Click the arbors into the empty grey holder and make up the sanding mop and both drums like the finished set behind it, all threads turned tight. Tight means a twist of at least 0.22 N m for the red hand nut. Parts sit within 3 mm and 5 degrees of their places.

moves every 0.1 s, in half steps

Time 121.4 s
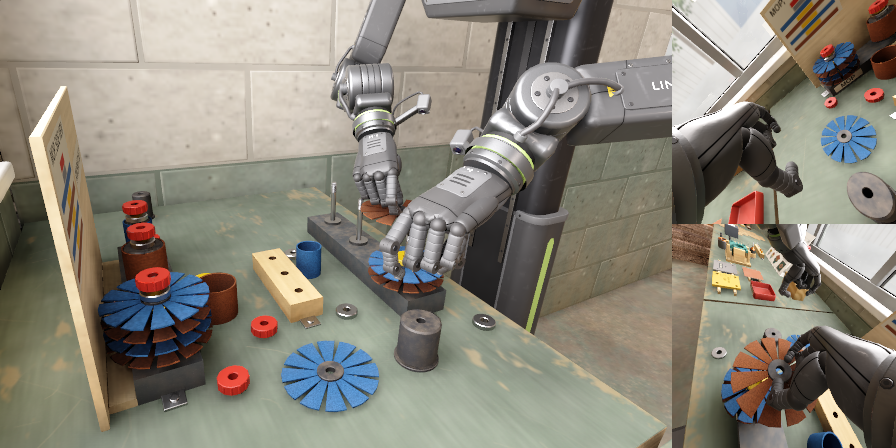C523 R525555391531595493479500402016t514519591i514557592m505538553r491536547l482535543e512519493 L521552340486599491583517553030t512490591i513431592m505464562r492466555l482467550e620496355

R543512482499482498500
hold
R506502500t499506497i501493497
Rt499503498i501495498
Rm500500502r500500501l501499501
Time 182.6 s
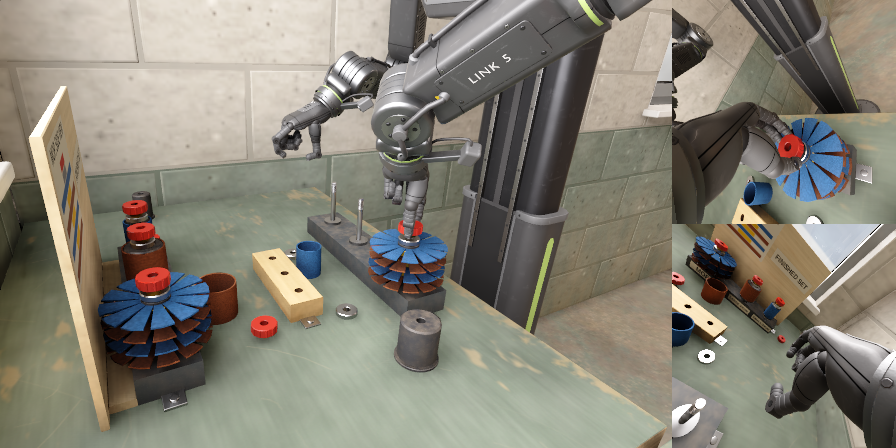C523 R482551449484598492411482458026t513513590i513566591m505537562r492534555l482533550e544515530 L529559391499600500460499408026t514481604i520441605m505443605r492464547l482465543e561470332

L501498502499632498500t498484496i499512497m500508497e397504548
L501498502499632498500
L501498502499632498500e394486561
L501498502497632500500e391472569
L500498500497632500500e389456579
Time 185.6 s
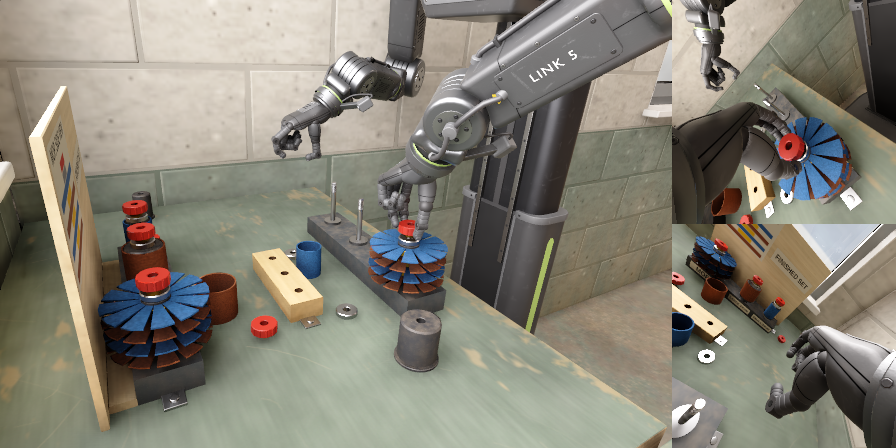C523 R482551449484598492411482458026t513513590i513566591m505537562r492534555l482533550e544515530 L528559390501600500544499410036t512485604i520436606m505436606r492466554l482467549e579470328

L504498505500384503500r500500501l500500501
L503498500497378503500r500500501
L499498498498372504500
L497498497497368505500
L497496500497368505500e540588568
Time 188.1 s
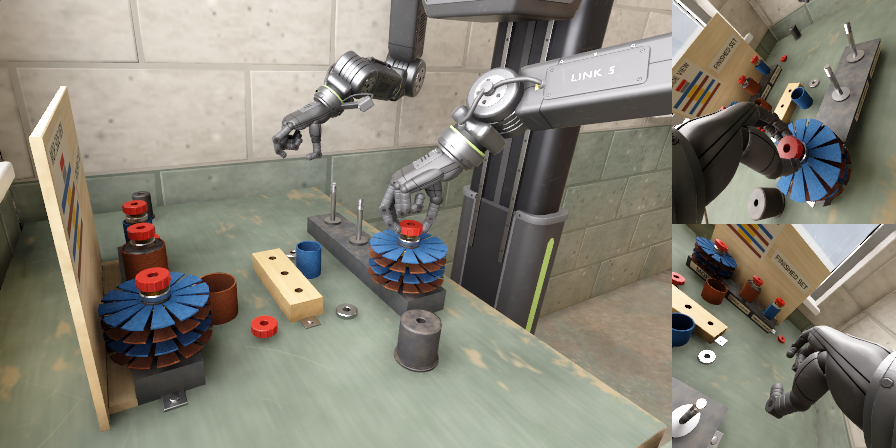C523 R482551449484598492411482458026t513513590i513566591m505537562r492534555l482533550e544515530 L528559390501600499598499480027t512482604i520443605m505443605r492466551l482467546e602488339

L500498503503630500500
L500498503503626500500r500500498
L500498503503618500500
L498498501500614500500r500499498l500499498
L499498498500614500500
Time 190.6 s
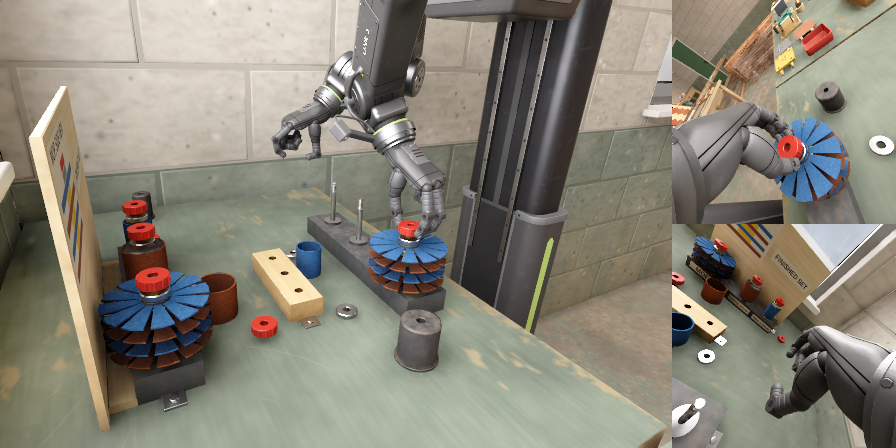C523 R482551449484598492411482458026t513513590i513566591m505537562r492534555l482533550e544515530 L529559390500600500430500571026t512481604i521441605m506442605r492464547l482465543e521461361

L500498503500444500500t500497500i500502500m500502500
L500498503500402500500t500501500i500499500m500499500e539512451
L500498503500374500500t501501500i500498500m500499500
L500498503500366500500t501502500i499498500m500499500e564508430
L500498503501364502500t501503500i500498500m500499499e581520426
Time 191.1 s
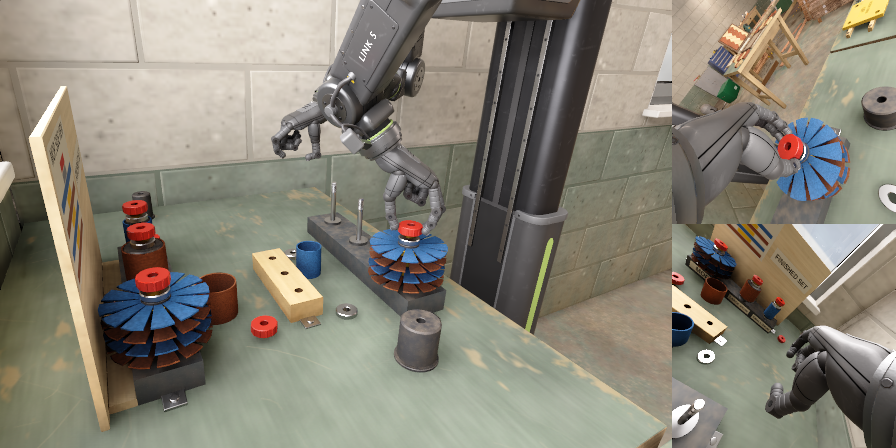C523 R482551449484598492411482458026t513513590i513566591m505537562r492534555l482533550e544515530 L529559391500600500400500499032t512483604i521438606m506439606r492464547l482465543e530463350

L500498503501364502500i500498500m500498499
L502500499500364500500
L502500499500366500500
L503500500500366500500i499499500m500499500r500500501l500501503
L501498502501364502500r500502505
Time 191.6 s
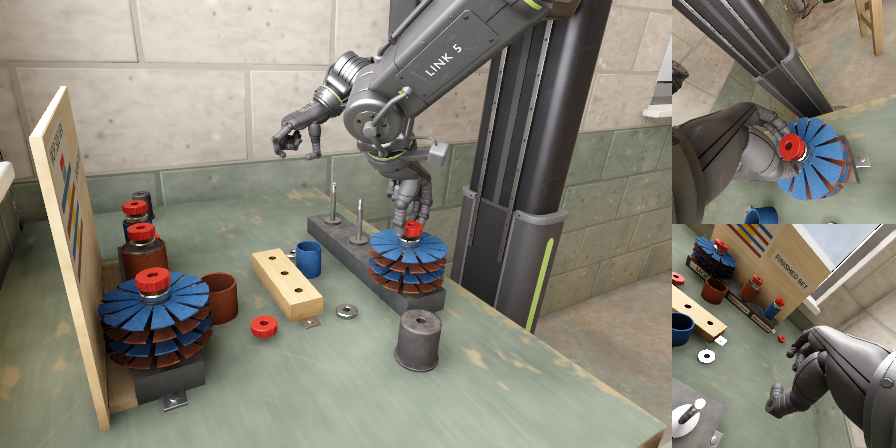C523 R482551449484598492411482458026t513513590i513566591m505537562r492534555l482533550e545515530 L528559391501600499450500413036t512485604i521436606m506437605r492465548l482466544e551466335

L501500502501364502500i499500500l501502505
L502500499500366503500r500501503l500500503e605500469
L503500500500374500500r500500502l500500503e605510479
L504498505501382502500r500500502e620536493
L504498507503388503500t501500500
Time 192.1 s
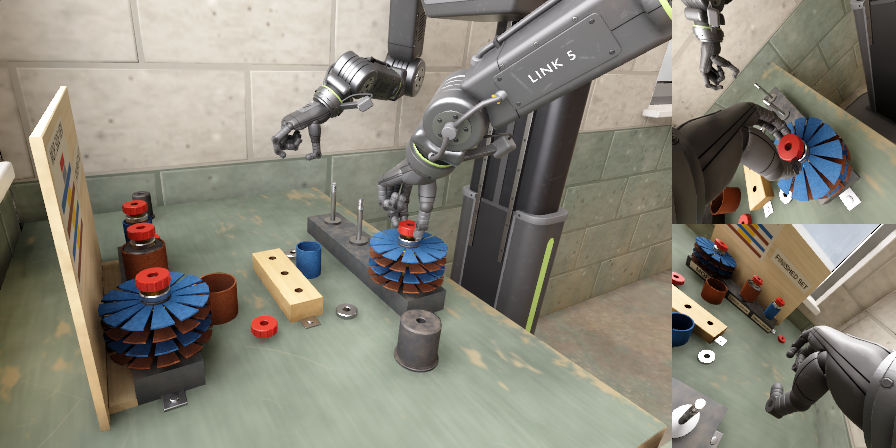C523 R482551449484598492411482458026t513513590i513566591m505537562r492534555l482533550e544515530 L528559390502600499545499411036t512485604i520436606m506436605r492466553l482466549e575468328

L504498505500388503500r500500502
L501498502500384503500r500500502l501501501
L500498497497374503500
L499496498498366504500
L499496498497362505500
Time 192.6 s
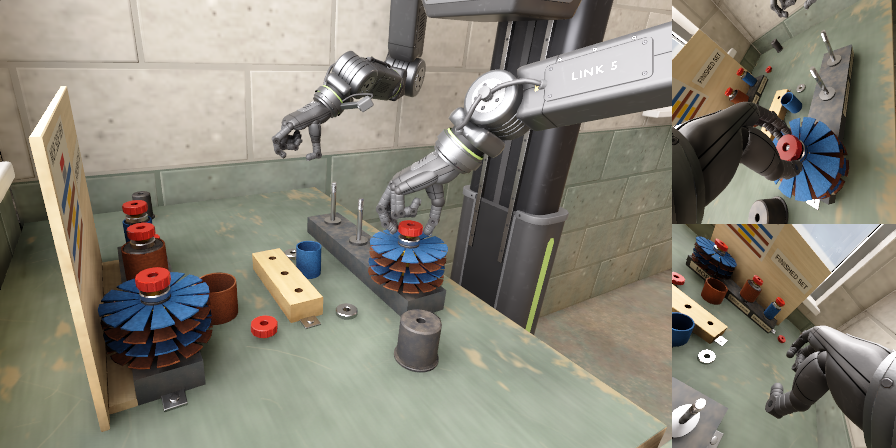C523 R482551449484598492411482458026t513513590i513566591m505537562r492534555l482533550e544515530 L529559390503600500596497472036t513485604i520436606m506436605r492466555l482467550e599484336

L497494500497382505500
L500496500497426505500
hold
hold
L500498503
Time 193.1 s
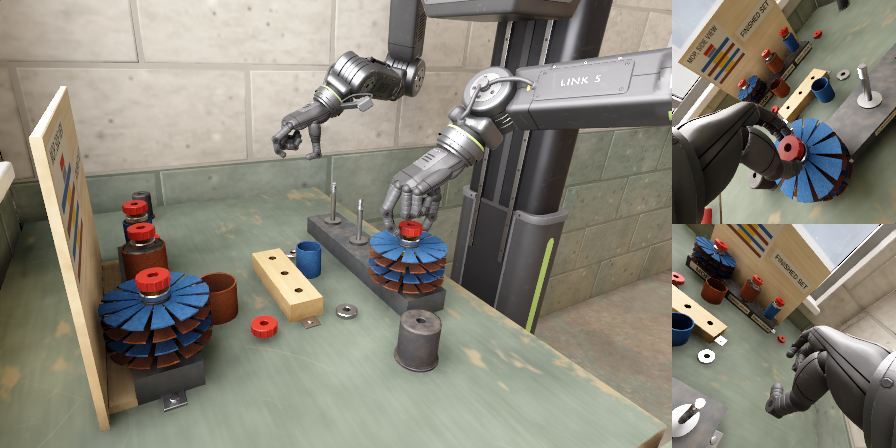C523 R482551449484598492411482458026t513513590i513566591m505537562r492534555l482533550e544515530 L528559390500600500597500526036t513485604i520436606m506436605r492466555l482467550e604495345

hold
Lt500495500i500506500m499505500
hold
Lt500499500i500506500m500505500
Lt500501500i500506500m500505500
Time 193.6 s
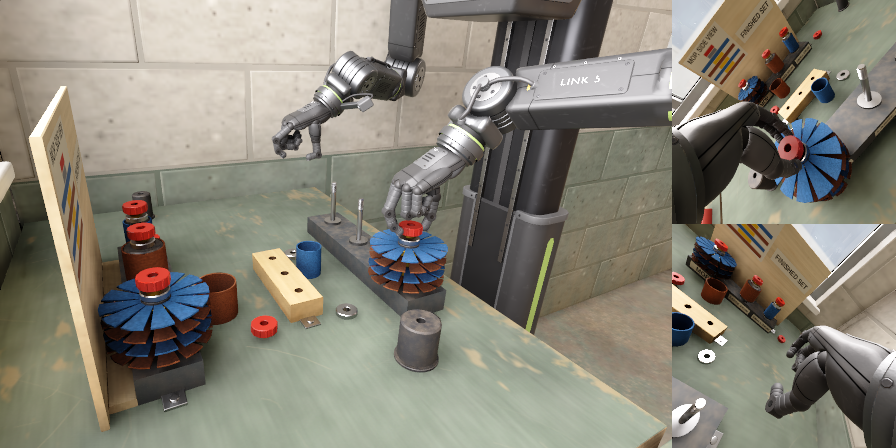C523 R482551449484598492411482458026t513513590i513566591m505537562r492534555l482533550e544515530 L528558390500600500597500525030t513484604i520441606m505441605r492466555l482467550e604495345

Li500501499m500502500
Lt500492499i499504499m500502499r500500499
Lt501484497i499506498m500504498r500500498l500500498
Lt502479495i499509498m500507497r500500497
L501500502500520500500
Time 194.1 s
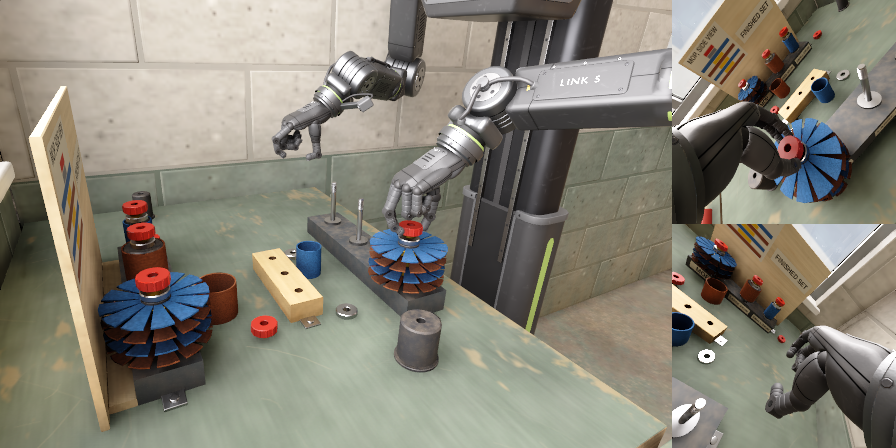C523 R482551449484598492411482458026t513513590i513566591m505537562r492534555l482533550e544515530 L528559390500600500597500525027t513482604i520443605m505442605r492466553l482467548e604495345

L498500501500564500500i499510497m500508497r500500498l501500498e486450456
L500500503502606499500i498511497r500500498
L500500503502630499500r500500498l501500498
L500500503502632499500
L500498503503626500500i499510498r500500498l500500498
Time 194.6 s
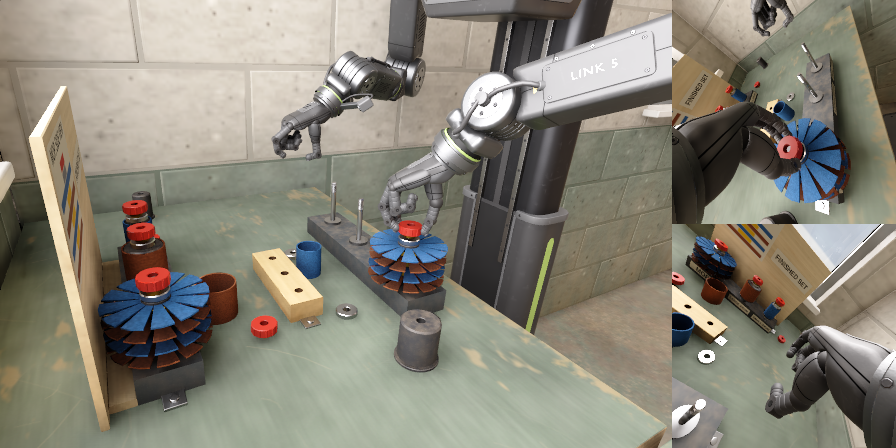C523 R482551449484598492411482458026t513513590i513566591m505537562r492534555l482533550e544515530 L528559391501600499584499445027t513482604i520443605m505443604r492467551l483467546e597481334

L500498503503620500500
L498498501501614502500e369428472
L499498498500610500500r500499498l500499499
L499498498500614500500
L500498503502624499500
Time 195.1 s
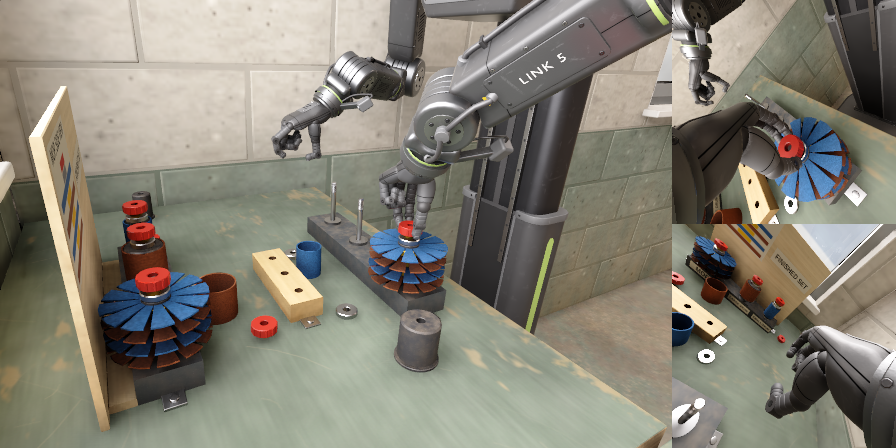C523 R482551449484598492411482458026t513513590i513566591m505537562r492534555l482533550e544515530 L528559390500600499511499401027t515482604i521442606m505442605r492466548l482466544e573469329

L501498504502634499500t499483496i498512497r499499499l500499499e403512528
L501498502502638499500
L501498502502638499500e390506544
L500498503499638498500
L500498503499638498500e393498557
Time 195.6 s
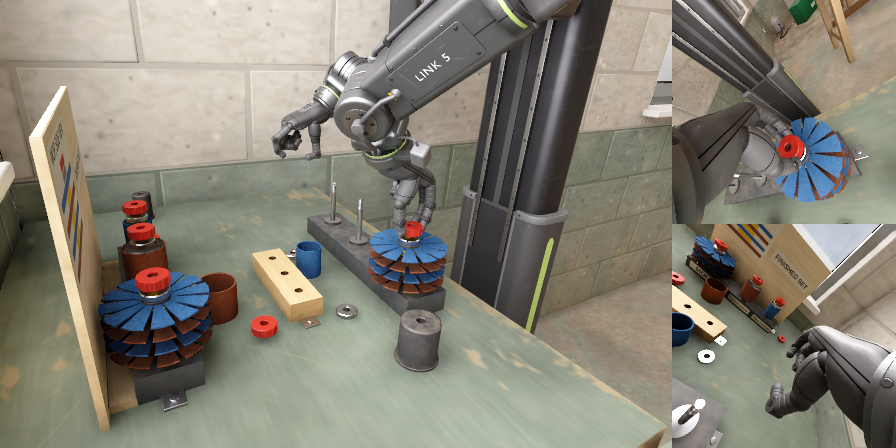C523 R482551449484598492411482458026t513513590i513566591m505537562r492534555l482533550e544515530 L529559391499600500420500440027t514482604i520442606m505442605r491465547l482465543e552471336

L500498503499638498500e391486564
L501498502499636498500e389468571
L500498500497636500500e388456582
L500498500497638500500e398452587
L500498500497638500500e414460587
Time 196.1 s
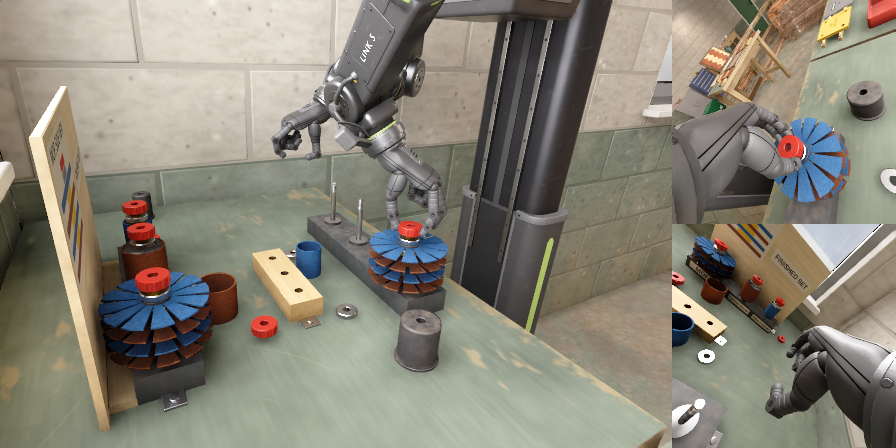C523 R482551449484598492411482458026t513513590i513566591m505537562r492534555l482533550e544515530 L529559390500600500408500539027t513481604i520442606m505442605r491465547l482465543e529464352

L498498501499608498500
L498498501499564498500
hold
hold
hold
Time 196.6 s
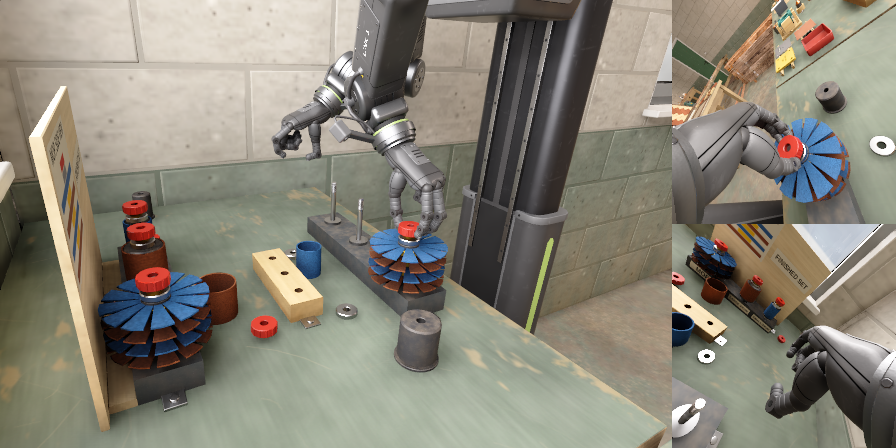C523 R482551449484598492411482458026t513513590i513566591m505537562r492534555l482533550e544515530 L529559390501600500430500571027t512481604i520442606m505442605r491465547l482465543e521461360

L500498503498492501500t500484496i499511497r500499500l500499500
L500498503500454503500t500492499i499505499m500504499
L500498503501410502500t501500500i499500500m500501500r500501500l500501500
L500498503501378502500t501501500i499499500m500499500r500501500l500501500e553512436
L500498503500366500500t501502500i500499500m500499500
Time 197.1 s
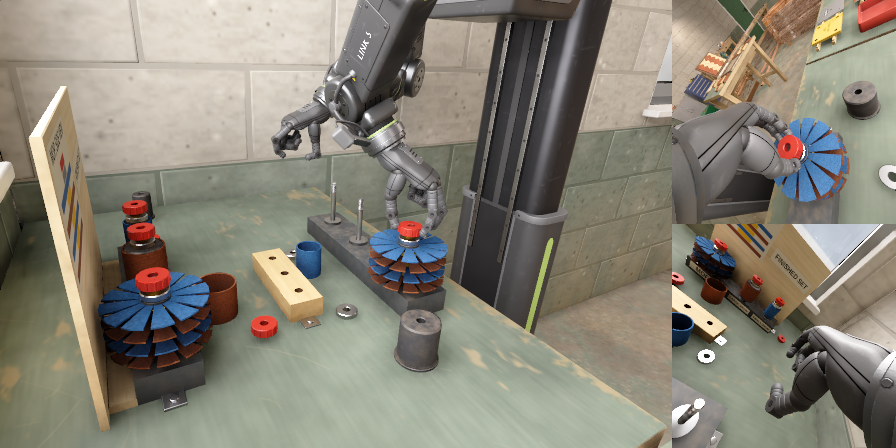C523 R482551449484598492411482458026t513513590i513566591m505537562r492534555l482533550e544515530 L529559390500600500406500534030t512482604i520440606m505440606r492466547l482466543e527463353

L501500504500364500500t501503500i500499500m500499500
L501500504500364500500t501504500i500498500m500497500
L500500503501364502500i499497499m500497499
L500498500501366502500t500501500m500498499
L502498499501366502500i500497499r500500502l500500501
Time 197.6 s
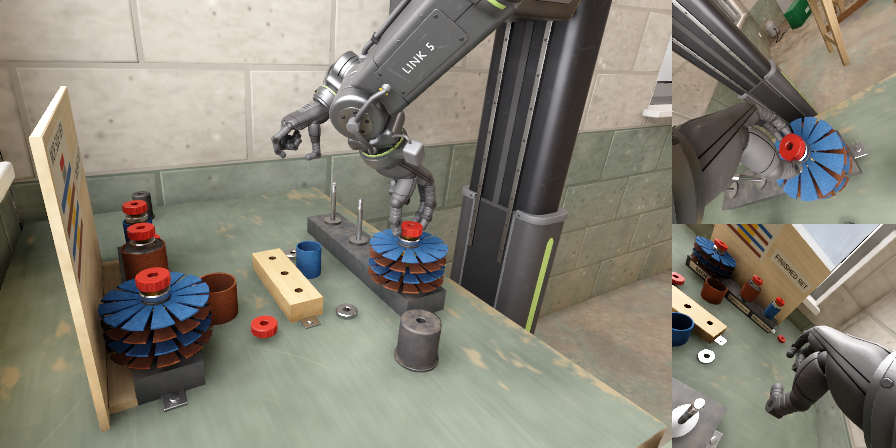C523 R482551449484598492411482458026t513513590i513566591m505537562r492534555l482533550e544515530 L528559391500600499431499428037t513486604i520437606m505436605r492466547l481466543e546466338

L502500499501366502500i500498500r500501505l501501504
L500500500501364502500i500499500r500500504l501501504
L503500500501366502500i500501500m500500501r500500503l500501502e606500467
L501498502501372502500r500500502l500500501e607508477
L504498505501382502500l500500501e618532491
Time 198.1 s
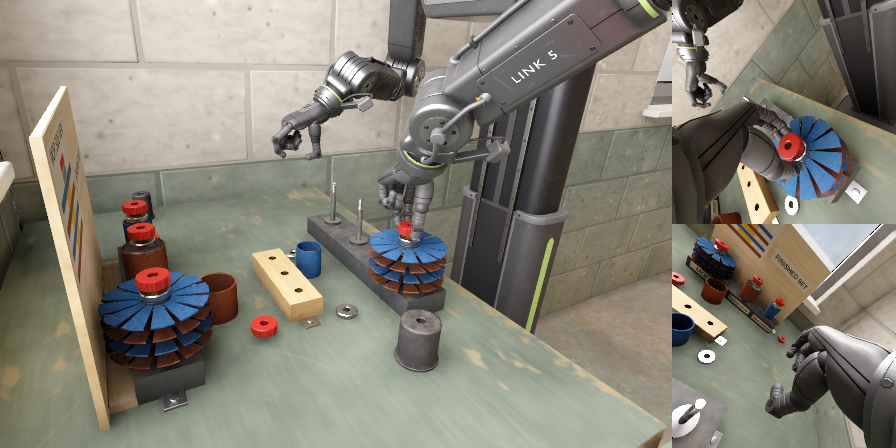C523 R482551449484598492411482458026t513513590i513566591m505537562r492534555l482533550e544515530 L528559390501600499517499401037t513486604i520436605m505436605r492466552l482467547e570467329

L502498506501386502500r500500502
L504498505501388502500r500500502l500500501
L501498502500386503500l500500501
L502498499498378504500l500500501
L499498498495370504500r500500501l500500501
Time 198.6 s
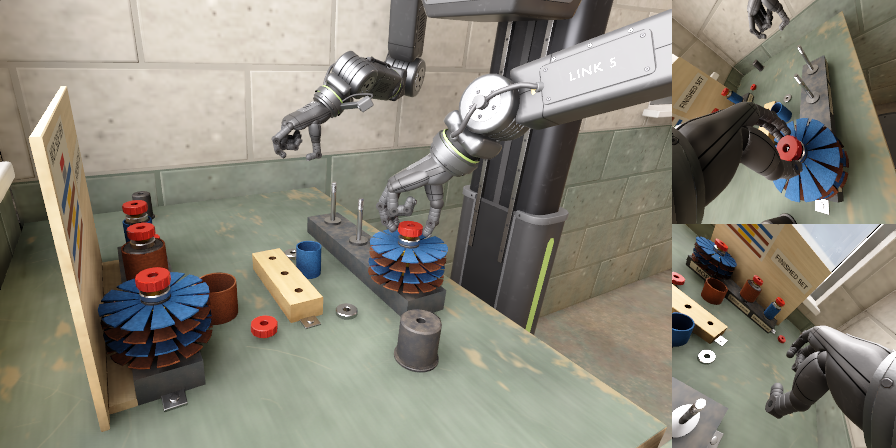C523 R482551449484598492411482458026t513513590i513566591m505537562r492534555l482533550e544515530 L529559390502600501591498459037t513486604i520436605m505436606r492466555l482467549e596480333

L499498498497364505500
L497496500497374505500l501500501
L500496500498416504500
hold
hold
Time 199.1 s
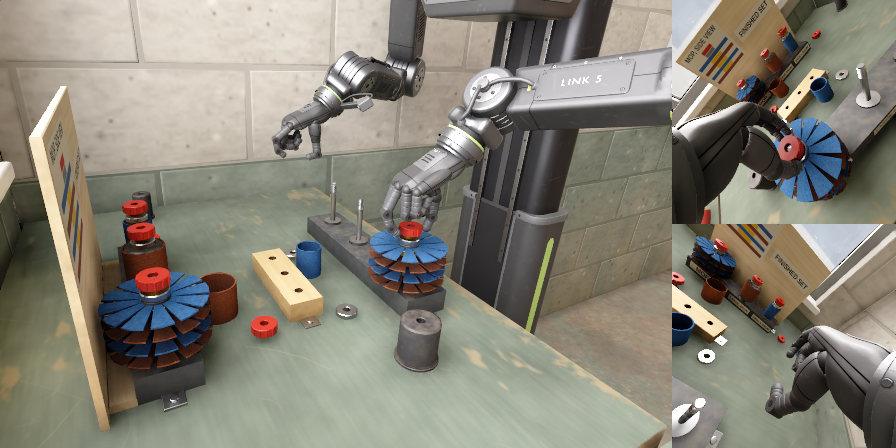C523 R482551449484598492411482458026t513513590i513566591m505537562r492534555l482533550e544515530 L529559390501600501597499525037t513486604i520436605m505436606r492466556l482467550e604494345

L500498503498498501500
hold
hold
Lt500496500i500504500m500505500
Lt500495500i500505500m500506500
Lt500495500i500505500m500506500
